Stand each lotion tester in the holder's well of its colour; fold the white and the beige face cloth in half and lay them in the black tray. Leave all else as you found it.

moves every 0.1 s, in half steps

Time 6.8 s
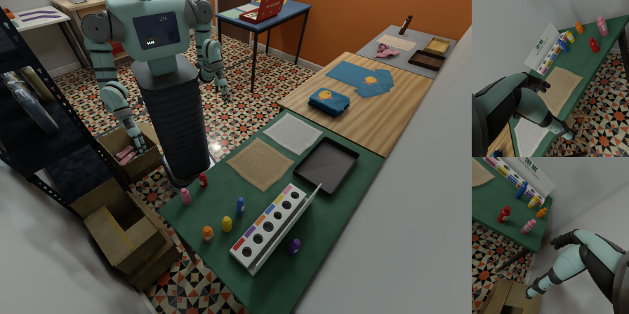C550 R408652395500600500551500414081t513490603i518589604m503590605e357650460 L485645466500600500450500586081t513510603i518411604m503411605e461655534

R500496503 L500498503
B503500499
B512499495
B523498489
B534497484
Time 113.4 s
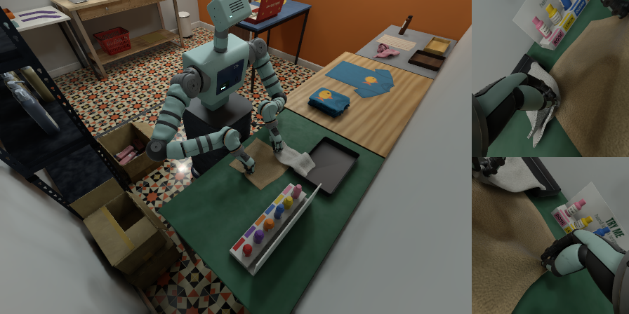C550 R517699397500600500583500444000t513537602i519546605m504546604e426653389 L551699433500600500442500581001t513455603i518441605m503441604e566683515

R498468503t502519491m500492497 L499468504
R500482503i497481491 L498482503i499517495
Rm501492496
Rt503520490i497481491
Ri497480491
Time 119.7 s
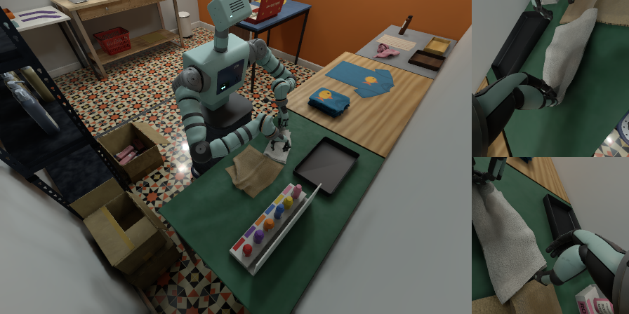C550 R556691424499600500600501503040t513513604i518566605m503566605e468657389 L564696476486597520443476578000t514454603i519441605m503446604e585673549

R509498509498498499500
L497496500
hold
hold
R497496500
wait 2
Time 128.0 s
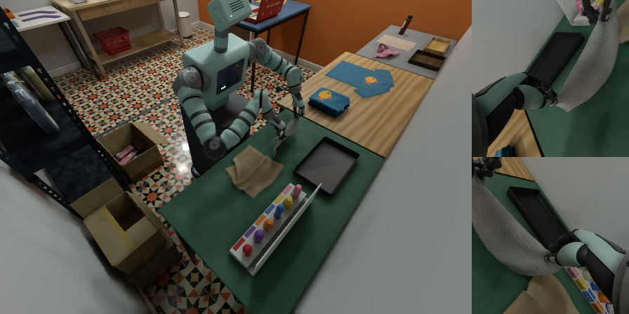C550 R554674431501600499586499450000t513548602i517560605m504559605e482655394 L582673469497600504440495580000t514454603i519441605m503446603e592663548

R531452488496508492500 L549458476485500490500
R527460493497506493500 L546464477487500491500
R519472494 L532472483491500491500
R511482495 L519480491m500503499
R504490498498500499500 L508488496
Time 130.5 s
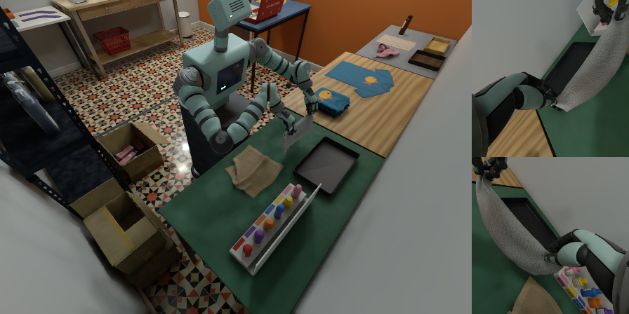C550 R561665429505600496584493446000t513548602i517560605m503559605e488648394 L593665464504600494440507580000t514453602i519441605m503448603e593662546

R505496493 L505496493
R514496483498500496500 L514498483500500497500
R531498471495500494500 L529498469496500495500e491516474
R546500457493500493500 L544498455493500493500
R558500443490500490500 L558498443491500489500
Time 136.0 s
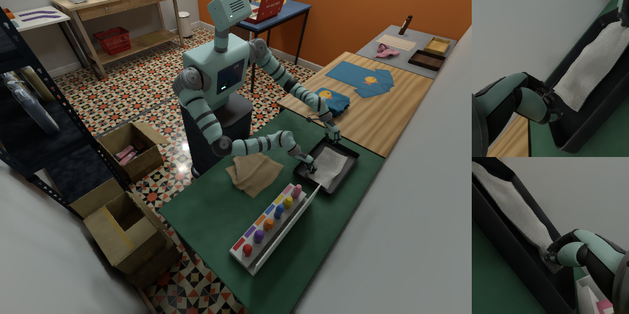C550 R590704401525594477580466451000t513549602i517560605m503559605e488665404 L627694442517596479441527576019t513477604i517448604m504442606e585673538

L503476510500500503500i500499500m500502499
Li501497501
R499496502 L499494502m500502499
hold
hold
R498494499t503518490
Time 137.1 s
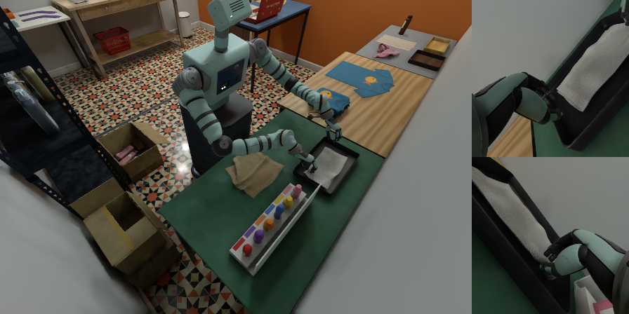C550 R590702401525594478580467450015t513527604i517555605m503555606e488664404 L628692443516597479440526576018t513476604i518446605m504445605e586672539

R495464504506500502500t500490500e504480488
R491454506508500503500t500498500
R483450510511500505500
R479452512511500505500
R482464512508500503500t500501500m500501499
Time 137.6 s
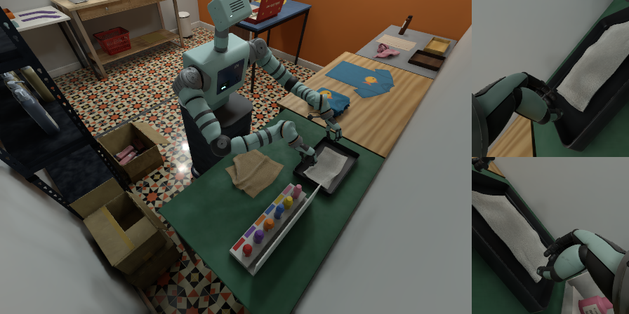C550 R587690404521597486582474448020t513522604i517555606m503555606e487660400 L628692443516597479440526576018t513476604i518446605m504445605e586672539

R484476508503502502500
hold
R496494502502500501500
hold
hold
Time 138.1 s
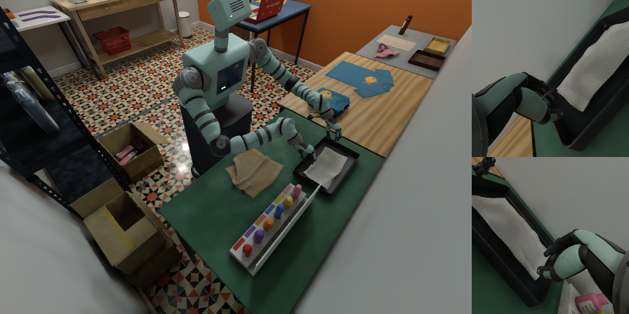C550 R586688404520597487582476447020t513523604i517555606m503556605e486659400 L628692443516597479440526576018t513476604i518446605m504445605e586672539

R490496503t500497500i500504499m500503500 L489492502t500504500i500496500m500497500
R481492506t500492500i500509499m500509500 L477488505502500501500t500509500i500490500m500491500
R466488513502500501500t500491500i500510500m500509500 L459480510t500510500i500490500m500490500
R450486515 L442474512503500502500
R433486514502500504500e458506480 L424474510505500503500
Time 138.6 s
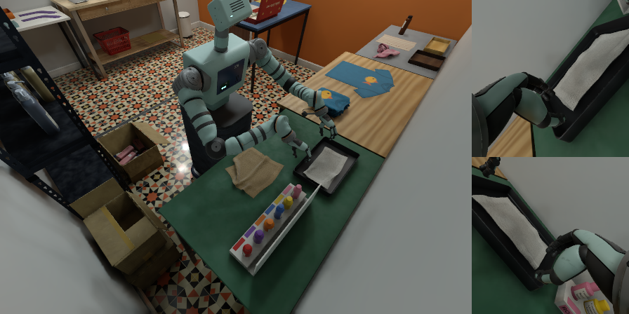C550 R577686407519597488582477447039t513514604i517565605m503565605e482661398 L618688445515597481440524576038t513486604i518435605m504435605e585673541

R420488512503500507500 L412476503505502503500
R413492504504500508500 L404484497507502505500
R409496496505500506500 L400492492508500506500e479518470
R407500492505500506500 L399494489508500506500
R407500490506500509500 L399494487508500506500
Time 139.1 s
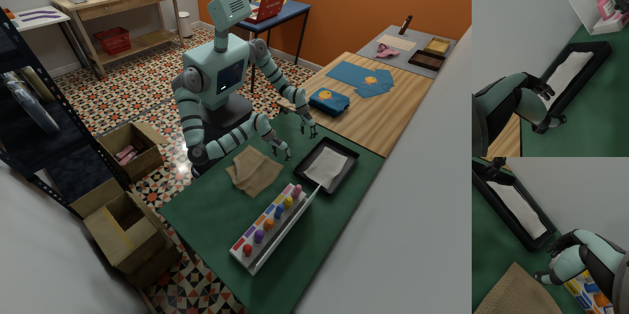C550 R553685407514599492583484447040t513513604i517566605m503566605e464663392 L591686443510599487439517578040t513487604i518435605m504434605e579679535

R408502484505500511500 L398498484508502506500
R411504480506500509500 L401500481508502506500
R413506474506500509500 L404502476508500506500
R413508470504500508500e411462488 L405504468508500506500e453510439
R417512465504502508500 L409508462507502507500e478492442
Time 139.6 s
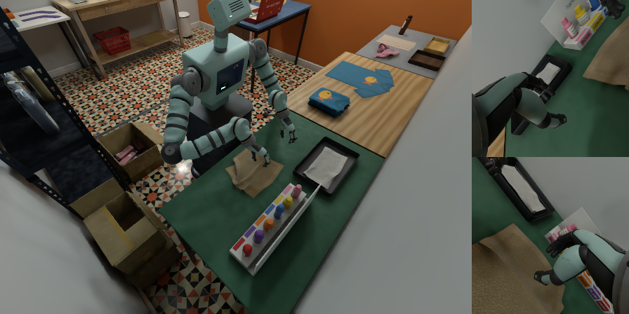C550 R529688399507600496584492446040t513513604i517566605m503566605e439657387 L564687436505600494439507579040t513487604i518435605m504434605e566684519

R420512460504500508500 L411512459505502506500e499474443
R424514458504500508500 L414514455505500506500e507462439
R429514459504500508500 L419514455507500505500e505458435
R440512464 L430512460e489470443
R452508471502500504500 L443510466502500504500e474486457
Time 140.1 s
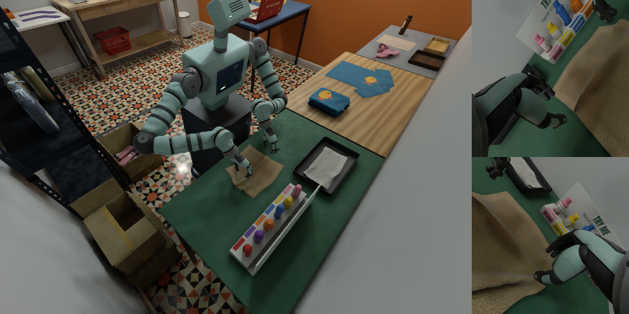C550 R509692388501600500584499446040t513513604i517566605m503566605e417644389 L542692423502600500439501579040t513487604i518435605m504434605e564676503

R467504481 L462504478
R480502490 L477502488500502503500
R491500496
hold
R500496503 L500496503
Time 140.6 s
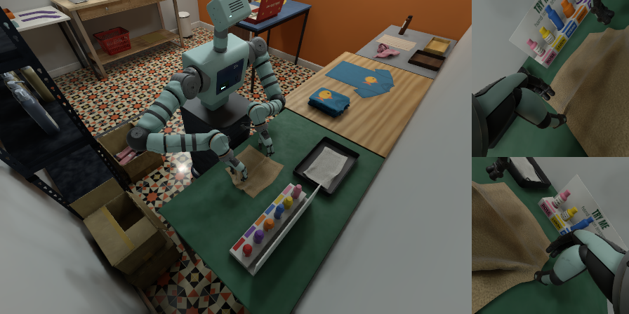C550 R506693385500600500584500446040t513513604i517566605m503566605e412639390 L538693421500600500440500580040t513487604i518435605m504434605e561676499

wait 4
R501496506 L502496504
hold
R500496503
hold
hold
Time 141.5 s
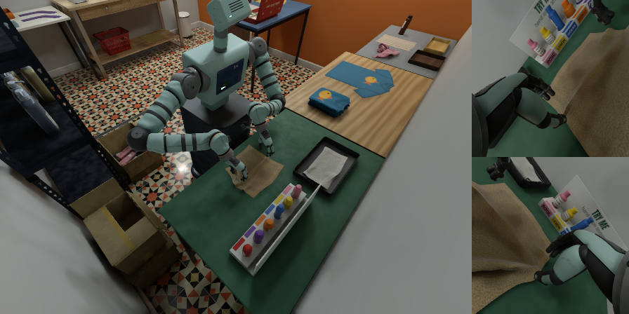C550 R506693386500600500584500446040t513513604i517566605m503566605e412639390 L538693421500600500440500580040t513487604i518435605m504434605e561676499

R502504501500504500500t500502500i500499500 L499506502500498500500t500498500
R506514499500508500500t500507500i500496500m500498500 L498518503t500493500i499504500m500502500
R511526498500514500500t500502500i500498500 L498532503500496500500t500498500i500502500
R512534497500520500500t500504500i500497500 L500544503500494500500t500496500i500503500
R507538497499514502500t500498500i501500500 L500542503t500502500i500500501m500501500
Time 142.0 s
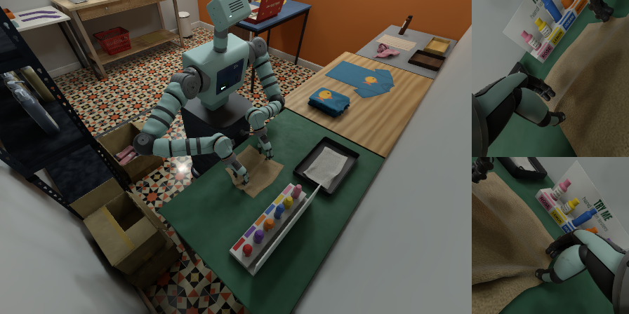C550 R508700385500600501577500437033t513518604i517563605m503564605e416647390 L538701421500600501437499578033t513482604i518438605m504436605e560677500

R503538500 L499534502
R502530501498500499500i500501500 L498524503i500499500
R500518503 L500514503
R499506504
hold
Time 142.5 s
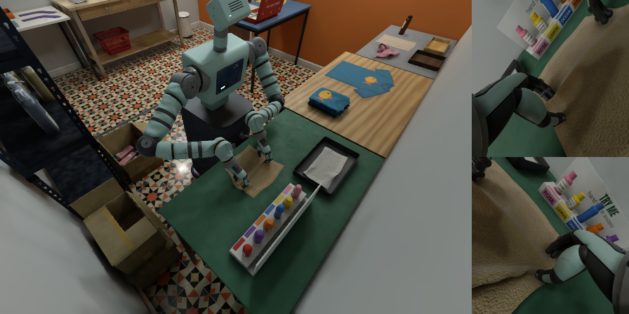C550 R508705385500600500577500436035t512516604i518564605m503564605e416652392 L537706421500600500437500578035t513484604i518436605m504436605e561678502

Ri500499500m501499501 L500504503i500501500
R499504502t500501501i500497500m501498501 Lt500498500i500503500m499502500e506496499
Rt500504500i500495500m500495500 Lt500496500i500505500m500504500
Rm500495500
Rt500505500i500495500m500494500 Lt500496500i500501500m500504500
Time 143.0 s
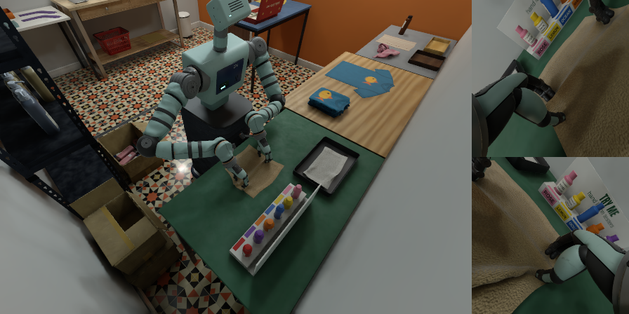C550 R508705385500600500577500436031t512517604i518560605m503561606e416652392 L538706421500600500437500578033t513483604i518437605m504438605e561677501

Rt501500500i500495500m500494500 Lt500495500m500505500
Ri500494500m500494499
Ri500494500m500493499 Lt500495500m500505500
Ri500494499m500494499 Lt500493499i500504500m500502500
Ri500493499m500495500 Lt501483496i500511498m500506498
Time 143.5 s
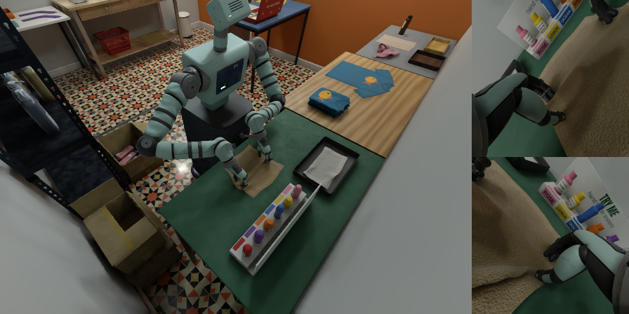C550 R508705384500600500577500436026t512516604i518554606m503554605e417652392 L538706421500600500437500578031t513481605i518437605m504439606e561677501

Ri500493499m500495500 Lt502473491i499517496m500510497
Ri500494500m500495500 Lt503474490i499517495m500511496
Ri500495500m500494500 Lt502483493i499513496m500508498
Ri500494499m500494499 Lm500506499
Ri500493499 Li500512497m500506499
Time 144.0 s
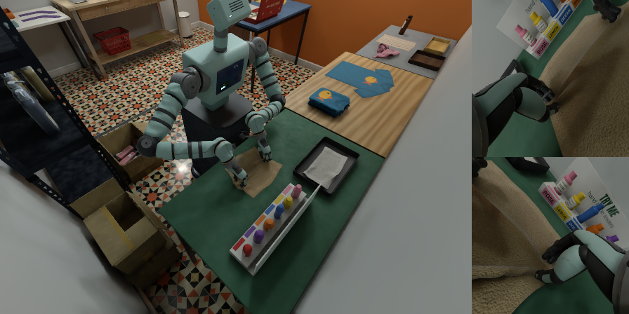C550 R508705384500600500577500436020t512515604i518547606m503549606e416652392 L538706421500600500437500578005t514464600i517447603m504446604e561677502

Rt500501500i500493499m500499499 Lt502487494i500513496m500507498
Lm500508498
Ri500494499 Lt502486494i500514496m500508498
hold
Rt500502500 Li500515495m500508497
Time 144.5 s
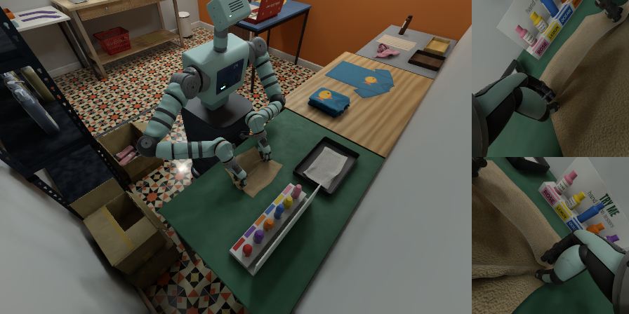C550 R508705384500600500577500436017t512516604i518542605m503548605e416652392 L538706421500600500437500578004t514464601i518447604m503448604e561677501

Rt501513498i499493497m500497499 Lt502485493m501509497
Rt502523494i498487494m500493497
R499504502t503530490i498484491m501491496
Rt502525491i498485492m501492497 L498500503t501484493i499515495
R497496500 L498496503
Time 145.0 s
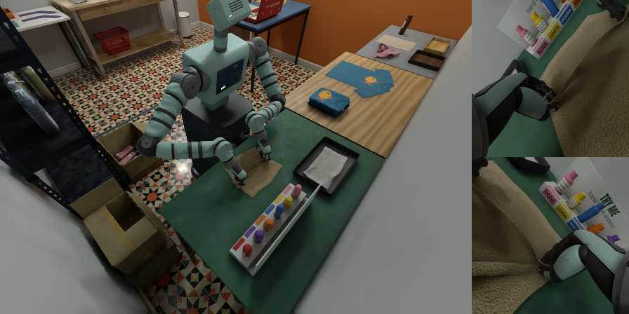C550 R508706385500600500577500436003t513524603i517539604m504542603e416652392 L538706421500600500437500578003t515463601i518447605m504448605e561677501

R497486500t502524491i498484491m500495498 L499488502
R498474499t502524491i498483490m500494497 L500474503t501483492i499516494m500510496
R499462502t502524491i497482490m500493498 L500460503
R499456502 L503456502i498516494
R499458502t502525490m500493497 L503458502
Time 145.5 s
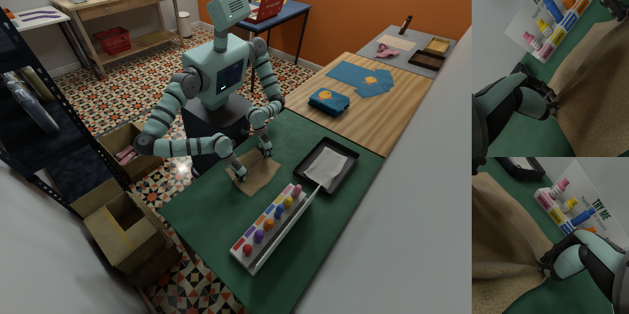C550 R508699384500600500577500436002t514526603i518539605m504541604e416647390 L538699420500600501437499578003t515464602i518448605m504449605e560677500

R497468500t502526490m500492496 L503468502
R499478502 L502480501i499517493
L500490503t502482491
R499494502t502527489m502492496
hold
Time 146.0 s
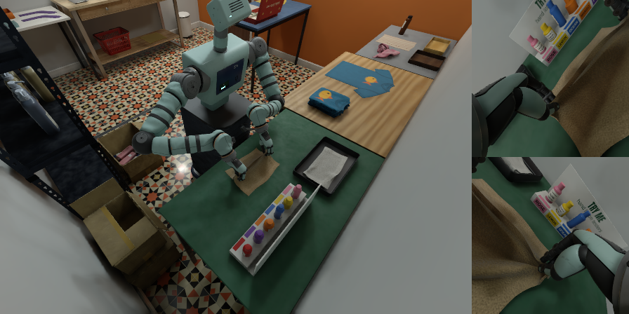C550 R508694384500600500577500436000t513527604i518539605m502540604e416644389 L538694420500600501437499578003t513464602i516448605m504449605e560676499

L500496503
Rm502492496
R502496501 L500496503
R506488502500498500500 L506488502498498499500e510492497
R512476501498494499500 L513476502e515488496
R522456501497492498500m500491495 L525456503497500498500e530474492
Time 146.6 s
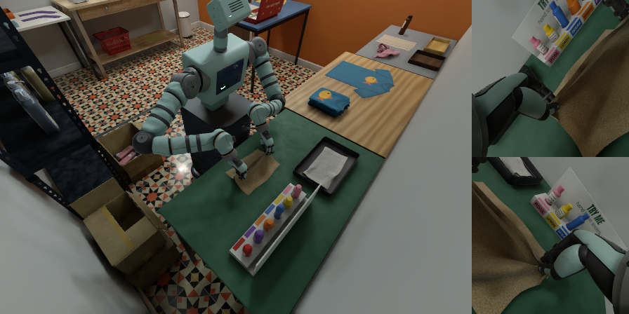C550 R509692384501600500578499438000t514527604i518539605m504540605e417643389 L540692420500600500437500577003t513464602i516448605m504449605e561675498

R534438500497494498500 L536438501e549452486
R543424501497494498500 L543424501496500495500e564430482
R549418501496492495500 L550416502495500494500e564426487
R558422502495492494500 L559422503496500495500e551444497
R570432506495494494500 L569432507496500495500
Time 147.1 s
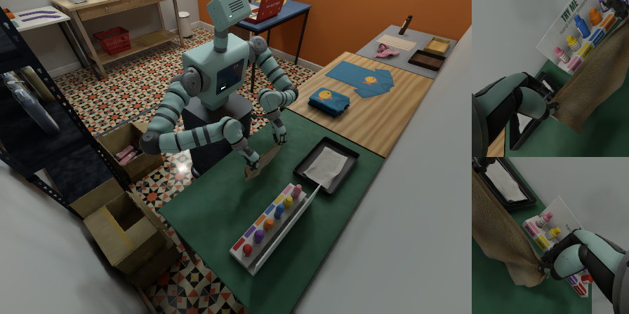C550 R522673383504600496582494443000t514527604i518539605m504540605e428639383 L553673420504600496437506577002t513464602i515448605m504449605e576660496

R585450512495494494500 L585450512495500494500
R596466517492494494500 L597468516493500493500
R602478519490494490500 L605482519491500491500e539500552
R604486520488494489500 L606488520491500489500
R603490517487496488500 L604492516489500487500
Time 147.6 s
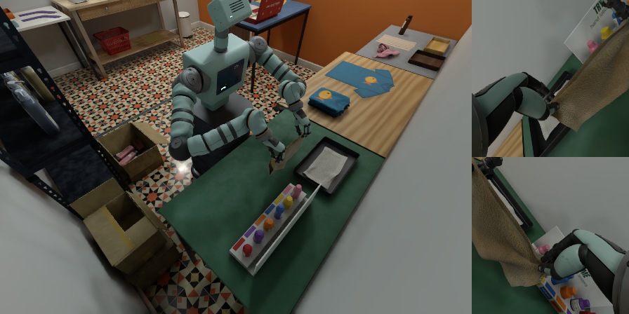C550 R548665387511599490584485448000t514527604i518540605m504540605e454644382 L579665423511599490438515577002t514464602i515448605m504449605e587656507

R601492513488500486500 L604494513488502486500
R602492509488500486500 L606494507488502486500m500510496
R604494503486500485500 L608496501488500486500
R604496496486502485500t502526489 L607498495488500486500
R601496489488502486500 L606498490488502486500
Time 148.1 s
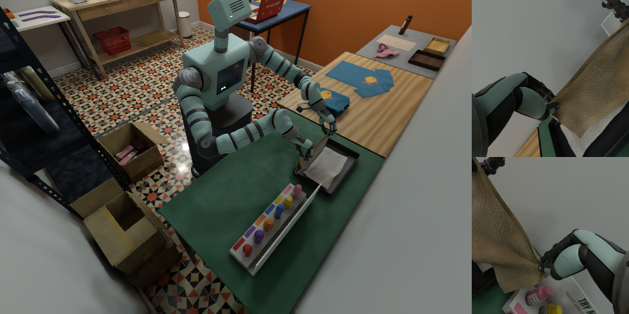C550 R574664388522596480582471450000t514527604i518540605m504540605e478648389 L606664423522596480441529576002t514463601i515448605m504449606e594653520

R599496485488500486500 L604498486488502486500
R599498482488500486500 L603498480488502486500
R598498479489502487500 L601500479489500487500e505476489
R596500480489502487500 L597502481491500489500
R577510486493500490500 L581512487494500491500
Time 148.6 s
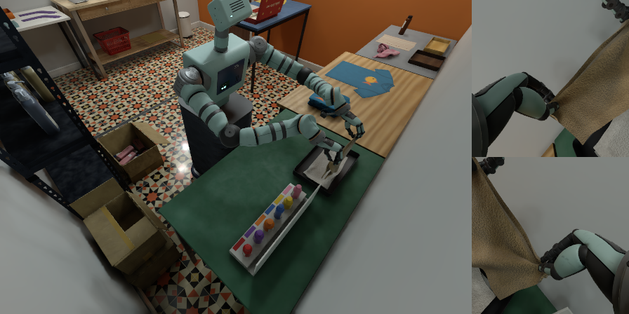C550 R605664382532590470577457452000t514528604i518540605m504540605e499643400 L637664417532590470447543573002t514463601i515448605m504449606e597647520

R554524490495500494500 L559528490496500495500
R528538495 L531542495498500496500
R504548501 L506550502
R486552510 L487552511
R476548517502500501500e485526497 L477548518502500501500
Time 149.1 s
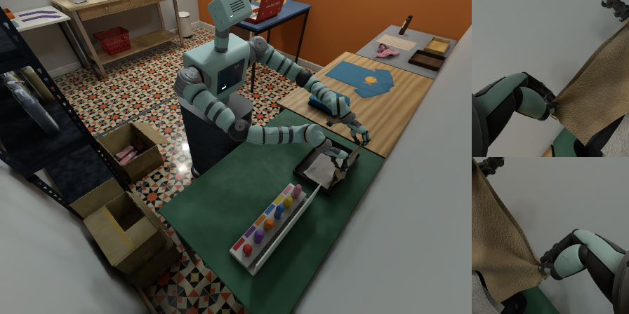C550 R613675382534588468576454453000t514528604i518540605m504540605e505645408 L645675416534589468448546572002t514463601i515448605m504449606e595651518

R470542525503500502500 L471542526503500502500
R465536529502500504500 L468538531503500502500
R463534530504500505500 L465536532504500505500
R463534530505500506500 L465536532505500506500
R463536530507500505500 L465536532507500505500
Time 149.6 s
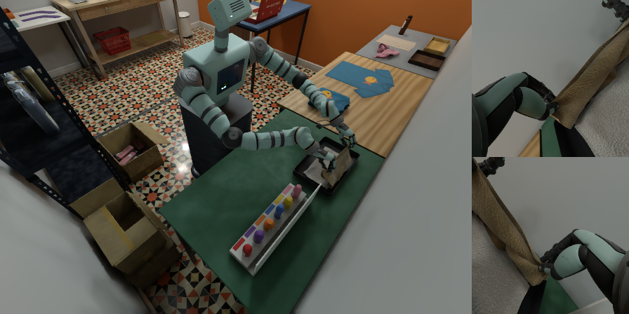C550 R604686389531591471577459452000t514528604i518540605m504540605e498654405 L637686424531591471446542574002t514463601i515448605m504449606e593659526

R463536530507500505500 L465536532507500505500
R463534530504500505500 L465536532505500506500e495518528
R463534530504500505500 L464534533504500505500e495516528
R465534532505500506500 L464534533505500503500
R466532530e481520499 L466534530505500503500
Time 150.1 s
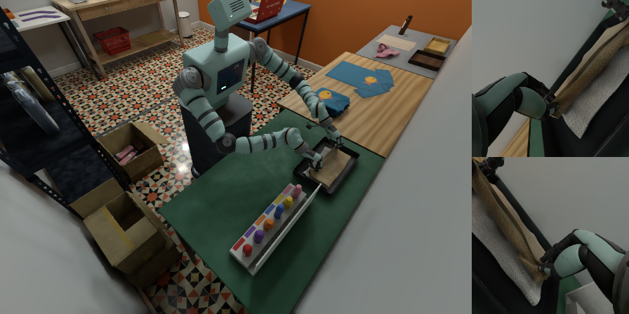C550 R595696398526593475579464450000t514527604i518540605m504540605e491662405 L628696433527593475445536575002t514463601i515448605m504449606e591664535

R472526522502500504500e484516498 L473528525
R480518515e489512502 L480518518503500502500
R489508509502500501500 L490508510
hold
hold
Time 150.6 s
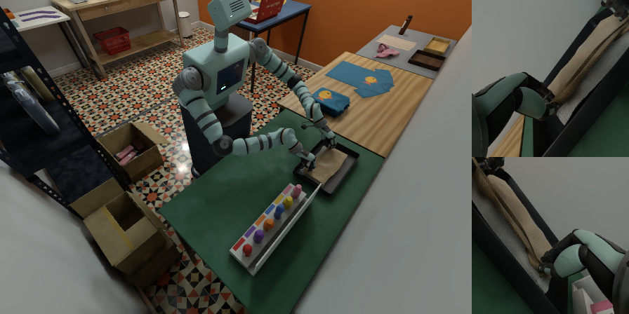C550 R591701401525594476580466450000t514527604i518540605m504540605e488665405 L623700436525594477444534576002t514463601i515448605m504449606e590667538

L497500500
Lt502483492
R496500502t501519493i498490495m500497497 L498498503t501490496i502512496m500506497
R494498501t500506498i500506500m500508499 Lt500505501i502502499m499498499
R493498503t499496500i500515500m500512500 L495496504t499515503i502495500m499493499
R495498504t499493501i499518501m500514500 Lt498517503i500494500m500493499
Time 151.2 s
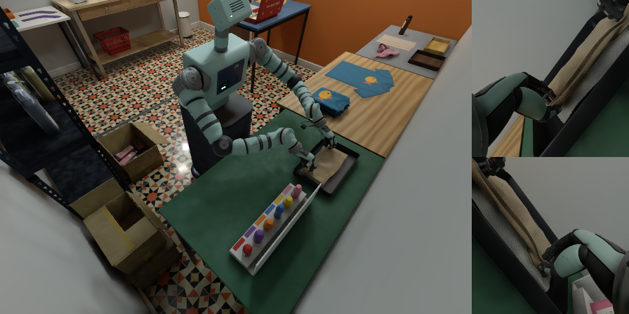C550 R591701402525594476580466450010t514528604i518550605m504550605e488665405 L623700437525594477444533576015t514472604i518445605m503445605e590667539

R496496502t499491501i499514499m500512500 L496494502t498514502i500493501
R496492502t499493501i499505500m500506501 L496492502t499506500i500497500
R496484502502500501500i500499500m500501501 L495484504499500502500t500501500
R495472504503500502500t500499500m500499500 L493472503500500503500
R493458507506498502500t500501500 L492460504503500507500t500499500
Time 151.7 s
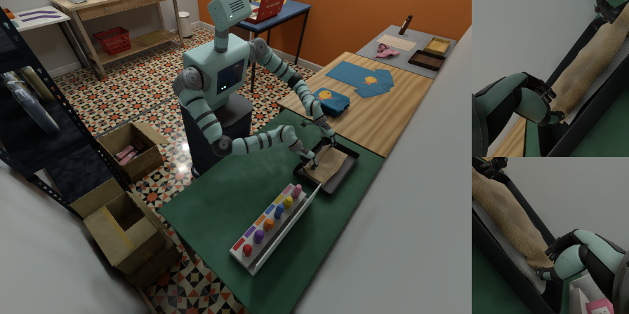C550 R590697402524595478580468449025t513520605i518557605m503557605e488665405 L622696437523595477443532576027t513481605i518441605m504441605e590666539

R490450507508498503500t500502500 L489450509504500508500
R482444514509500504500 L481444516505502511500
R475444521511500505500e498486489 L478444521505502511500
R477456518509500504500 L479456519504500508500
R483470513 L483470513
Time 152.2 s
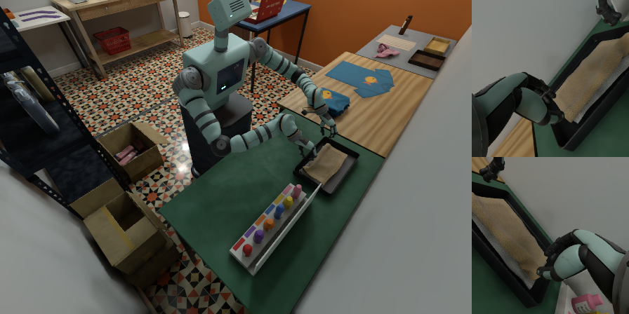C550 R586685406521597486581475447023t513522605i518557605m503557605e487662402 L618685442516597480442525577027t513480605i518441605m504441605e594660542

R491486506502500501500 L493484507500500503500
L496494502
hold
hold
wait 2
L496496499
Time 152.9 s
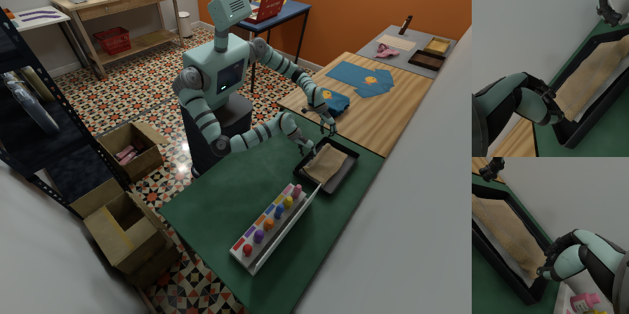C550 R585683407520597487582476447023t513522605i518557605m503557605e487662402 L617683442514597481441524577027t513480605i518441605m504441605e595659542

R497496500
hold
hold
R501506496t500503500i500497500m500498500 L491494506t500503500i500497500m500497500
R504518491502500501500t500505500i500494500m500495500 L482490514502500501500t500507500i500493500m500493500
R508526486t500505500i500494500 L473486525505500503500
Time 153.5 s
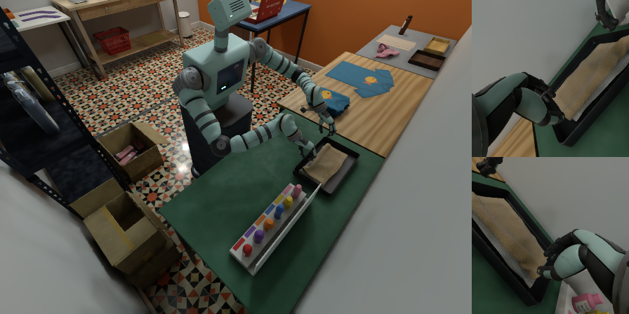C550 R585686406519597487582477447018t513524605i518554606m503555605e487662402 L615682444514597481441524577032t512483605i518438605m504438605e595659543

R512530484502500504500t500505500i500494500m500495500 L466484534507500505500
R510532485t500505500i500494500m500495500 L462484539508500503500i500499500
R508532489502500501500t500505500i500494500m500495500 L462484536508500506500
R503528492t500505500i500493500m500495500 L462482536510500507500e510480517
R501524496t500505500m500495500 L462482536508500506500
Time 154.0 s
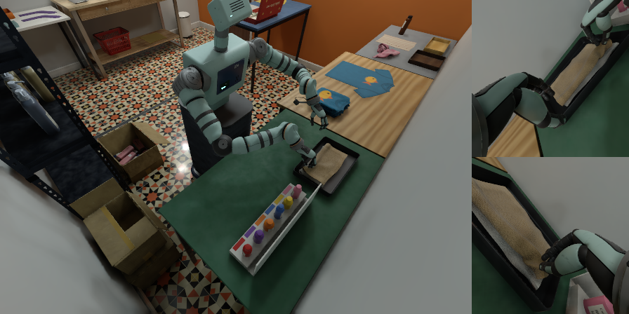C550 R588695402517598489582479447002t513531605i518545606m503547605e488663403 L605679454509599488440515579040t512487605i518434605m504434605e596656549

R500524497t500505500i500493498m500495500 L460482535508500506500
R498522496t500506500m500495500 L463482535508500506500
R498520499t500507500m500495500 L470486528
R497518500i500499500m500499500 L479490519503500502500
R497510500t502516495i499491497m500495498 L489494509
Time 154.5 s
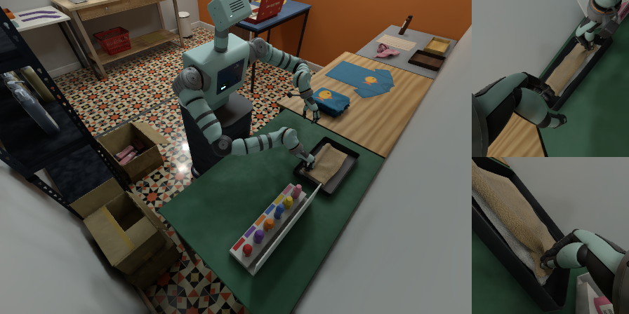C550 R589701402517598489582479447000t512535606i518543606m503541606e488665405 L597676462506600493440509579040t512487605i518434605m504434605e597653554

R498500499t503525490i497484493m501492496
R497488500t504530485i496480489m501490494
R496474502e503486492
R495458504m500491495 L497496500
R494446505i496484491
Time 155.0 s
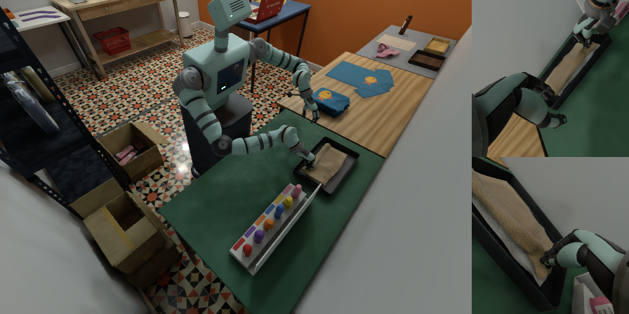C550 R588697402517598489582479447000t512542604i519538604m503539605e488663403 L597675462505600493440509579040t512487605i518434605m504434605e597652554

R485442514t503513493i498493496m500500498
R480448520t501488501i500509501m500515501
R485470514500500503500t502477501i501525502m500524501
Rt502472502i500523501m500522501
R497496500t501477501i499518500m501515500
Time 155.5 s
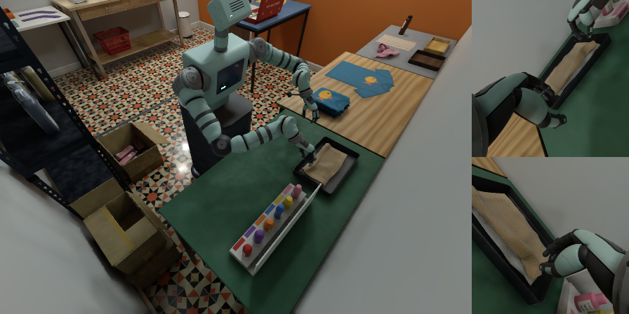C550 R585687405516598489582480447021t513525605i519558606m503559605e488661402 L597675462505600493440509579040t512487605i518434605m504434605e597652554

hold
hold
hold
R490492507
R481488516502500501500
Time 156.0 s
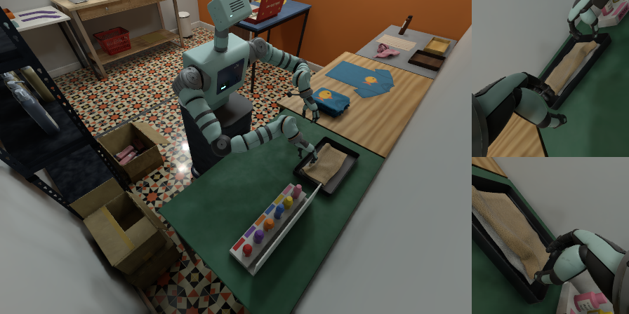C550 R585687406516598489582480447040t513513605i518566605m504566605e487662402 L597675462505600493440509579040t512487605i518434605m504434605e597652554

R468480531503500502500
R454474543504500505500e490508497
R444468554504500508500e491508499
R438464559506500509500e494512505
R442466557506500509500e497514510
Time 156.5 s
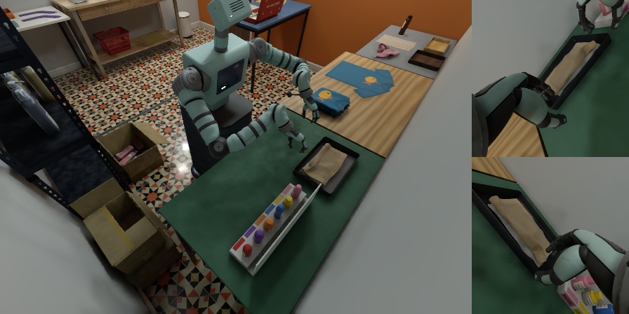C550 R572680418512599493583486446040t513513605i518566605m504566605e484665402 L597675462505600493440509579040t512487605i518434605m504434605e597652554

R449472550504500508500e503512512
R463478535504500505500
R476484523502500504500
R487492511
R495496504
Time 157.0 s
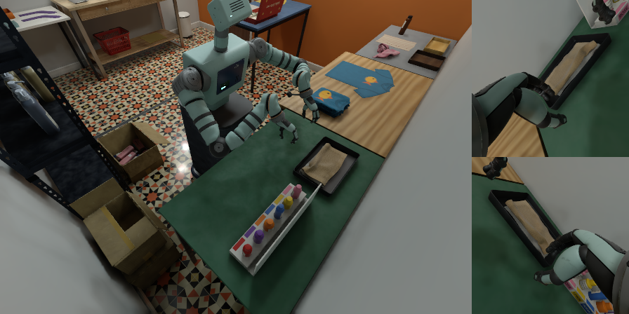C550 R564676426508600495584491446040t513513605i518566605m504566605e485667404 L597675462505600493440509579040t512487605i518434605m504434605e597652554

hold
hold
hold
hold
hold
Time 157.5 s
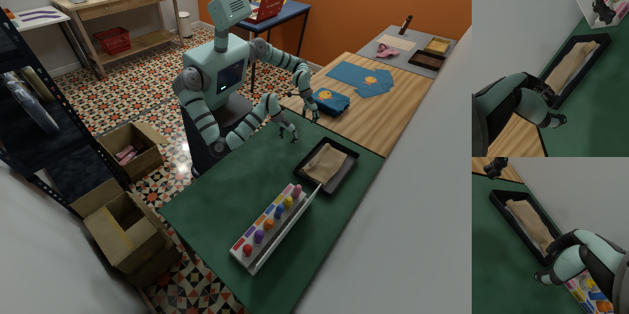C550 R564676426507600495584491446040t513513605i518566605m504566605e485667404 L597675462505600493440509579040t512487605i518434605m504434605e597652554

hold
hold
hold
hold
hold
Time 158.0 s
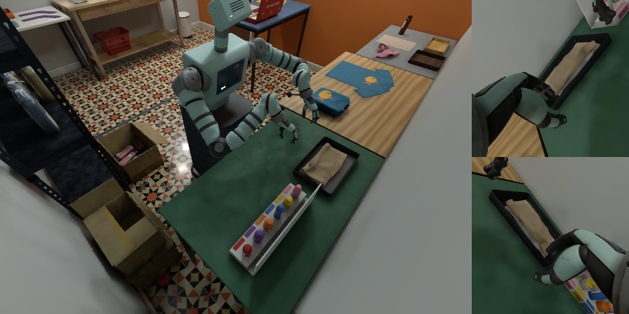C550 R564676426507600495584491446040t513513605i518566605m504566605e485667404 L597675462505600493440509579040t512487605i518434605m504434605e597652554

done
